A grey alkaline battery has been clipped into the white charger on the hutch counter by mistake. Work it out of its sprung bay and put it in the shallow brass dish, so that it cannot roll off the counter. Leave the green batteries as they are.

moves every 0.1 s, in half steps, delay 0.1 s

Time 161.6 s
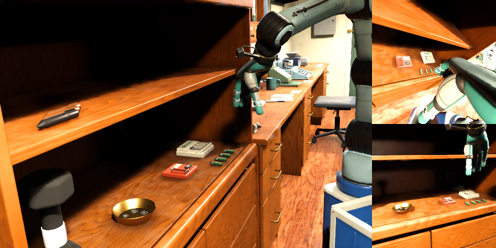C514 R545558526500600500466500594114t518487647i525624648m505625649r485625645l467623622e648483560

hold
Rm500498500
Ri497500500m500477498r500488501l500497501
Ri495500500m500448482r500451492l502474508
Ri494500499m502436454r502430465l507437495
Rm503453449r503440437l509428462
Rm502480464r503472444l506453446
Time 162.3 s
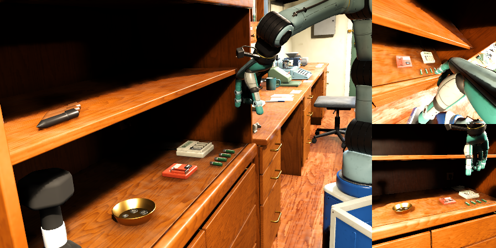C514 R545558526500600500466500594086t518487647i519621649m506562617r486562624l471575626e648483560

Rl502486457
Rm500499492l499502481
Ri499501500m500500494l500501493
R498506508501502503500t500503501i499498500l501501496
R496518522501508507500t500507501i500494500l501500498
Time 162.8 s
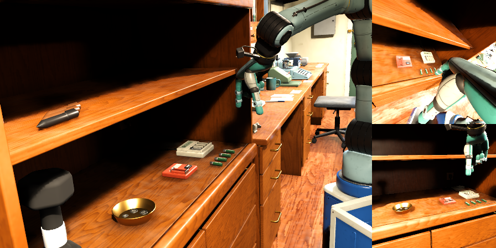C514 R545558526500600500466500594081t518487647i518619649m507552589r488547579l474546572e648483560

R489534546501514516500t500510501i500491500
R483550567502520523500t500511500i500490499
R480562584504524529500t500510500i500490500
R479570590507528532500t500511500i500490498
R477574593509528531500t500510499i500490492
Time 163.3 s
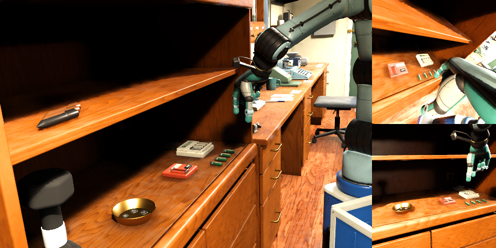C514 R541568539486599502479495598058t518502648i518605649m507552588r488547579l475546571e650484562

R475574594511528532500t500510495i500490486
R471574597512528530500t500511488i501491483
R467574597512528530500t501511483i502491488
R462574597509526527500t501508485i502491494
R456572596508526524500t501508491i501491499
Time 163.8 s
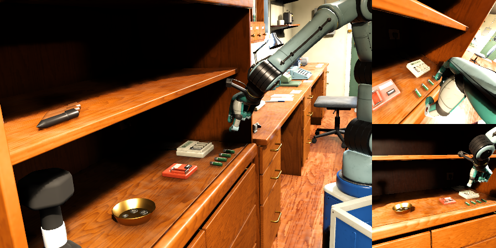C514 R534584561465593515503485599031t519521634i520587630m507552588r488547579l475546571e646486562

R450568596508524521500t501509497i500496500
R444568593507524517500t500506500i499500500
R436564591502522514500t500503499i501495498m500500498r500501498l500500499
R430562591499520511500t499494499i500498500m501500500r500501500l501500500
R427556587497518510500t500497499m500500501
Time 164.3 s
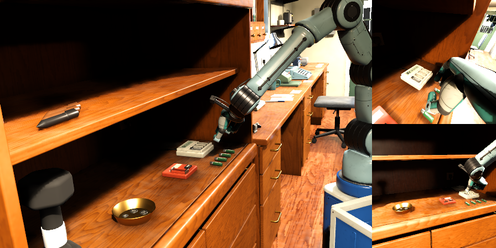C514 R521599582457587525523484596018t520529628i520580629m507552587r488548578l474546571e629491561

R430554582497518507500t501502500
R440544569497516507500t501504500
R455534552t500505500
R472518531500506504500t500504499i501495498m500500499r500500499l500500499
R486508515t501510497i502489496m500500496r500500496l500500497
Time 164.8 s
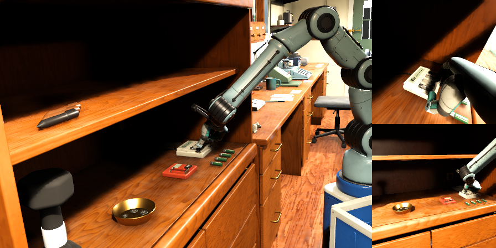C514 R508609598456585527534488593017t520530628i520580630m507552589r488548579l475546571e612499563

Rt500501500i500501500m501500500r500499500l499500500
Ri499504502m500500501r500500501l500500501
hold
Rt500498501
R492506503501504498500
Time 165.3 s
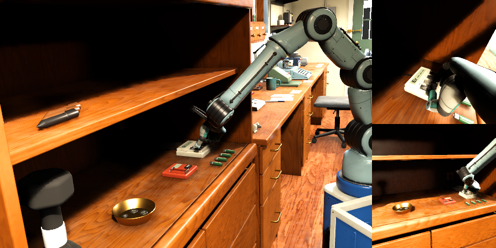C514 R507610599455585528535488593015t520533627i520579630m507552588r488548579l475546571e610500564

R478518509504508497500
R466532515504512495500
R463540518507512495500
R471538515504510495500
R482530509504506497500
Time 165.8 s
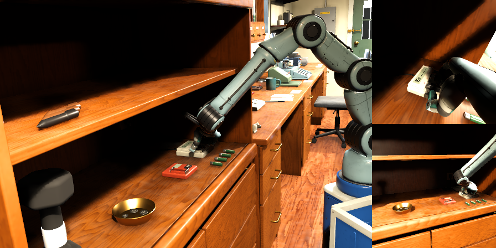C514 R501615602460585533541484590015t520532628i520579630m507552588r488548579l475546571e601504563

R494518504
hold
hold
R500500500t500502500i500498500
R500498500t500505500i500495500
hold
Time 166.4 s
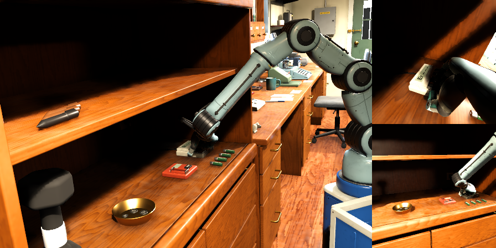C514 R500618603461585535542483589014t520533628i520579629m507552588r488548579l475546571e596508563

Ri500495500
Ri500496500
Rt500500499i500497499
Rt501505497i502493496m500500497r500500497l500501497
Rt501511494i502488493m500500496r500500496l501500497
R500500500503500499500t501512494i502488493m500500496l501501497
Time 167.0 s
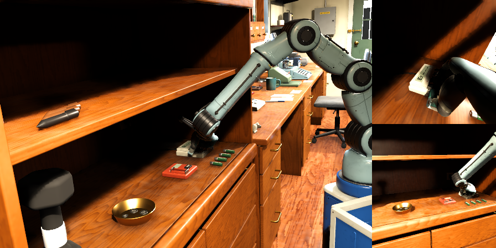C514 R500618603461585535542483589008t521536627i521573629m507552586r488548577l474547569e596508563

R500498500505500498500t501514494i502486494m500500496r500500497l501501497
R501498498506500496500m500500496r500500497l501501497
Rm500500496r500500497l500500497
R501500498503500499500m500500496r500501497l500500497
R500500500t501513494i502487493m500500496r500501497
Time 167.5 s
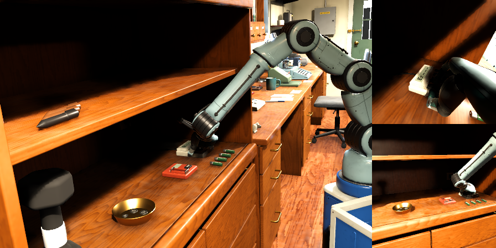C514 R500618603463585537542479588008t521536628i521573630m507552580r488548572l475548565e595508562

Rt501512495i502488494r500501497l500501497
Rt501511495i502489494m500501497r500501497
R500498500504500497500l500501498
R498498499509500495500m500502499r499501498l500501499
R499496497514500494500m500501499r499502499
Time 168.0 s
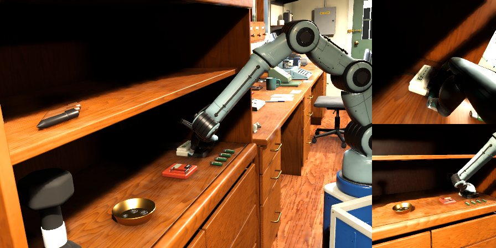C514 R500618603463585539542478588009t521536628i521573630m507553575r489549568l474549561e595509562

R499496497519500493500r499502499
R499496497520500492500
R499498497518500491500t501510496
R499498497512500494500t501511496
hold
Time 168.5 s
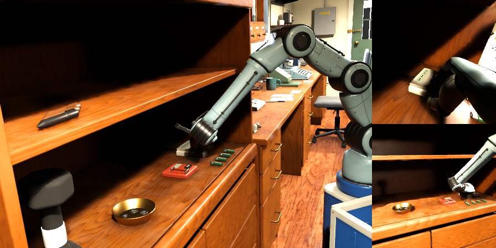C514 R500617603468581549540464584002t521541626i522567627m507554574r488551567l474550561e591512560

R500500500503500499500t499496503i498507504m500499503r500499502l501499502
Rt499494503m500498510r500497508l501497507
Rt499495503
Rm500500507
R500498500499500502500i500502501m500500503r500500502l500500502
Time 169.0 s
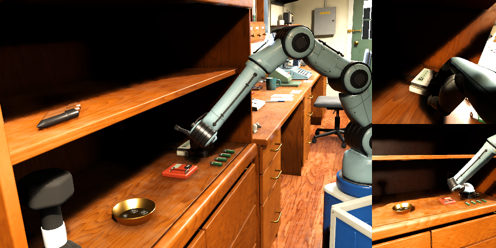C514 R500617603469580551540462584002t521541627i522571629m508551583r488548574l475547567e590513559

R500496500496500503500m500500503r500500502l500500502
R501490503486500506500m500500503r500500502
R503484508474500512500m500500503r500500503l501500502
R506484512465500518500i500499500m500501502l501500502
R508488515462500519500
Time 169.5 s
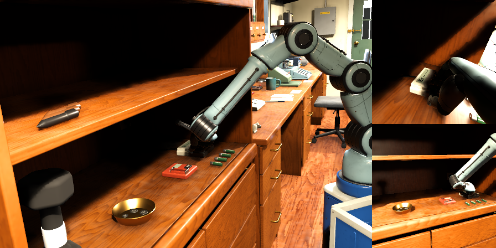C514 R500615603465583543541473587003t521541628i522572630m508551588r488548578l475546570e593510561

R506492510471500515500
hold
hold
hold
hold
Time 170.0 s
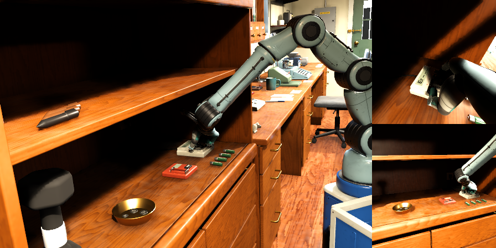C514 R500614604458586529543490590003t521541628i522572630m508552588r488548578l475546571e601504565

hold
Re508510502
Re514520502
Re521528501
Re521530501
Re523532502
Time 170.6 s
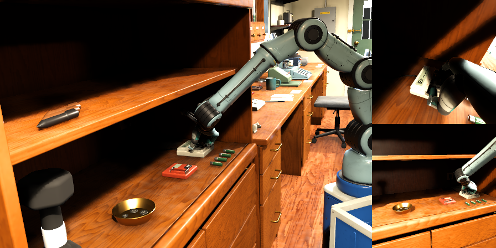C514 R500614604458586529543490590003t521541628i522572630m508552588r488548578l475546571e603507565

Re523534502
Re525538503
Re526540501
Re526542501
Re526544501
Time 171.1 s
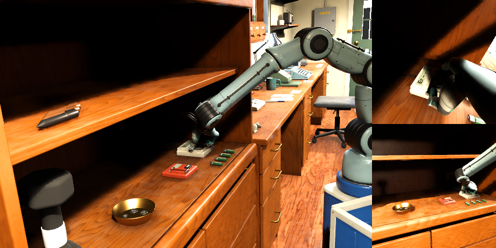C514 R500614604458586529543490590003t521541628i522572630m508552588r488548578l475546571e608515566

Re526548501
Re526550501
Re525552503
Re525552503
Re523554502
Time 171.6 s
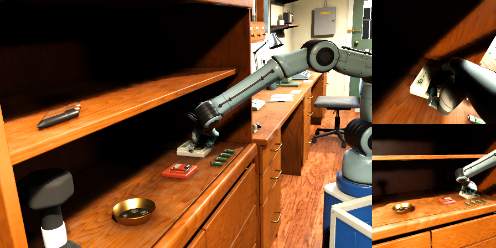C514 R500614604458586529543490590003t521541628i522572630m508552588r488548578l475546571e614526566

Re521554501
hold
hold
hold
R500500500
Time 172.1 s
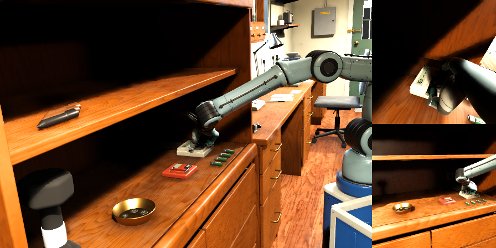C514 R500614604458586529543490590003t521541628i522572630m508552588r488548578l475546571e617535566

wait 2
R503502504495498502500t500496500i499503500
R505506504488498506500
R505512507486498506500e518484509
R505516504485498508500e514482509
R503514504
R502512501494500504500
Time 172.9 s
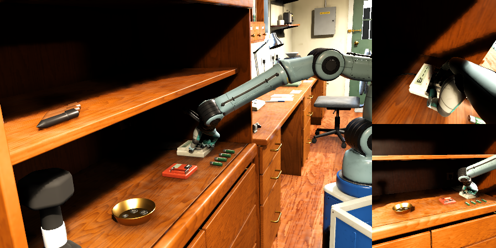C514 R501616605454586522542499591008t521537628i521574630m508552588r488548578l475546571e620533568

hold
hold
Ri500501500
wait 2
Rt500502500i500499500
Rt500505501i500496501
hold
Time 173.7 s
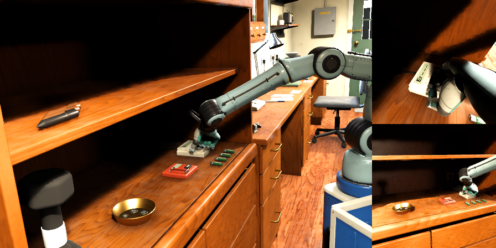C514 R501618605453586520542502591007t521538628i521574629m508552588r488548578l475546571e620532568

Rt500503500i500496500
Rt500502500i501495500
Rt500502500
Rt499498500i500496501
Rt500501499i500498499
R500504500t500505497i501495497m500500497r500500497l500501498
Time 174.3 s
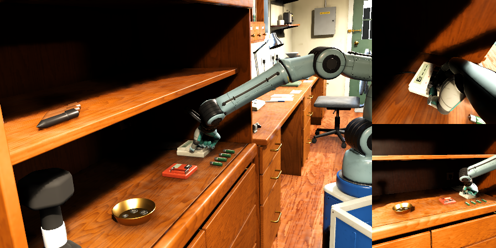C514 R501617605453586520542502591001t521542628i522568630m508552588r488548578l475546571e620532568

Rt501511495i502492495m500500496l501500497
Rt501512494i502490494r500500496l501500497
R500502500503500504500t501512494i502489494m500500496r500500497l501501497
R500500500503500508500m500500496r500500497l501501497e507490499
R503498499504498515500m500500496r500500497l501501497e514484498
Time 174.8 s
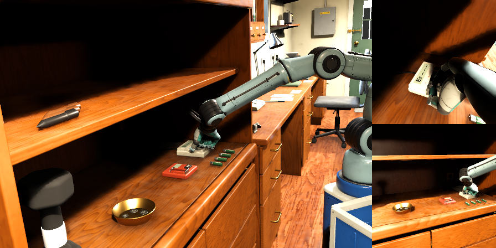C514 R501618605453586520542502591001t521541628i523568630m508552584r488548574l475547567e621532568

R503494499504498520500m500500496r500501497l500500497e521486499
R503492499503498521500t500509496i500493496m500500496r500501497l500500497e529492500
R503490499498500523500t500510495i500492496r500501497e528488502
R503490499494498522500t500509495i500493496m500500497r500501497l500501498e530484503
R504492500492498521500t501509496m500501497r500501497l500501498e529482505
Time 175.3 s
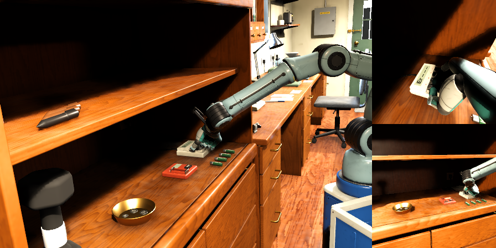C514 R501616605441578521541506591001t521541628i522568630m508552578r488549570l475548563e625530568

R504492500493496519500
R504492500491498518500t502510495i502491495r499501498l500501499
R503494499494498513500t502511494i502490494r499502499
Rt501510495i502491495
Rt501509496i502492496
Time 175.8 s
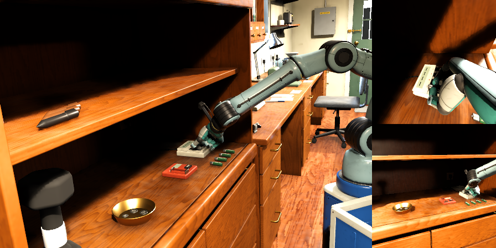C514 R501614604430570516537517591001t521541629i522568630m508553575r488551567l474549561e631528569

hold
Ri501492496
R500498500i500493496
R500486500506500496500t500508496
R501470498513500491500t501507496
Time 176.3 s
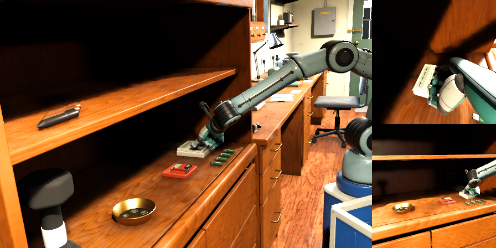C514 R501614604430570516537517591001t521542629i522568630m508553575r488551567l474550561e632528569

R501456489521496484500t500506497i501495497
R500452478525494476500t501505497
R490462451522482477500
R476476426516472481500t500506497
R465492406509464486500t500507497i501494497
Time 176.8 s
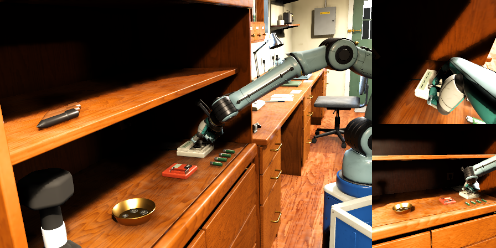C514 R501606601438575523534499594001t521541628i522568630m508553575r488552567l474550561e630525567

R461498397507460490500t500504498i501496498
R461502392504458491500t500505498m500500501
R460502390504458491500t500506497i501495497
R460502390504458491500t501507497i501494497
R458502389504456491500t501507496i501493496m500500499
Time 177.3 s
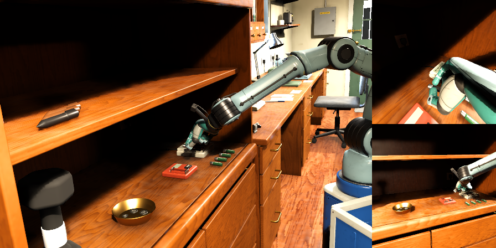C514 R493606578441580510504491600001t521541628i522568630m508553575r488552567l474550561e628524563

R457502391506456492500t501508496
R458500389505456494500t501509495i502492495
R460502390507458495500
R460502390507458495500
R458502389507456495500
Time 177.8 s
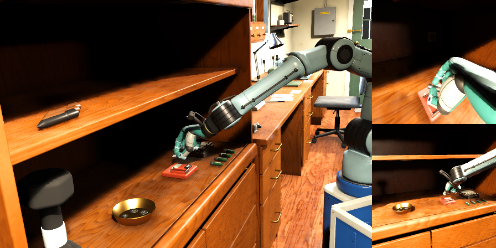C514 R484606552445584496472486595001t521541628i522568630m508553574r488552567l474550561e623524558

R456502388507456495500
R457502386507456495500
R457502386508456497500
R459502387508456497500
R459502387510458498500
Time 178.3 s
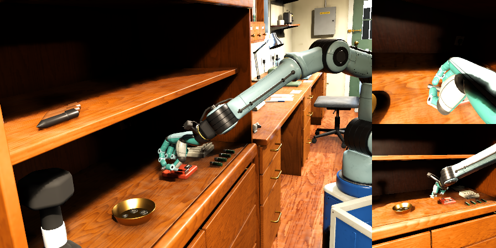C514 R475607526453587485442482580001t521541628i523568630m508553574r488552567l474550561e616525551

R457502386510458498500
R457502386509458500500
R459502392509458500500
R463500398508460502500
R468500418506468501500
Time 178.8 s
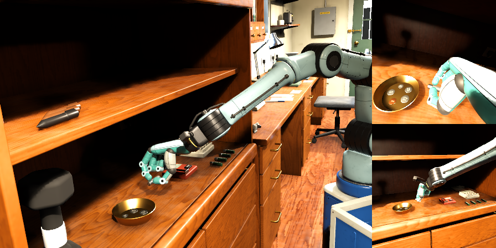C514 R466608501461590479420478555001t521541628i523568630m508553574r488552567l474550561e607528544

R478500440502478501500
R487500467499488502500
R495500487499494502500
R499498497t501506497i500494497
Rt501504498i500496498
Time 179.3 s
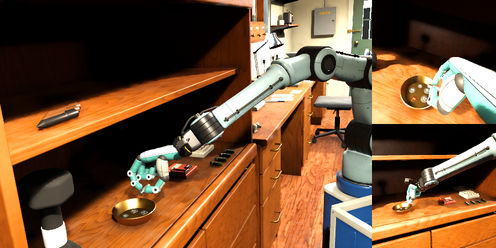C514 R462609488464590476412476541001t521541628i523568630m508553574r488552567l474550561e602530540

Rm500500501
R498500499r500499501l501500501
R490506489m500500502
R478512476
R465520461
